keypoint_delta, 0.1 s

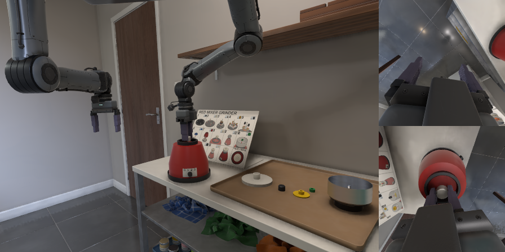R -18 187 964, 1 100 0, -47 0 -88, 29. L -367 134 958, 0 100 0, 98 0 -20, 94. Base. Camera 365, -1 14 99, 100 5 0

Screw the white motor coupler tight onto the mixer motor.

R500508500498500496502500504 L500500500
